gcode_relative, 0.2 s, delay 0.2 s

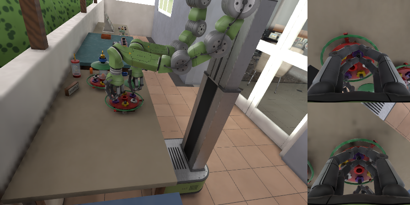R 424 -37 97, -4 6 -100, -51 86 7, 0, tips 18 -7 146, 18 6 146, -18 6 146, -18 -6 146. L 552 55 97, 6 -4 -100, 81 -58 7, 0, tips 18 6 146, 18 -7 146, -18 -6 145, -18 7 146. Base. Camera 544 878 611, -22 -81 -54, -97 18 13

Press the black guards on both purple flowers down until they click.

T1 G91 G1 X-0.2 Y-0.2 Z-5.2 A0.0 B0.2 C0.0 S0.0
T1 M100 (ring) 0.0 -1.0 0.1
T2 G91 G1 X-0.6 Y0.2 Z-8.0
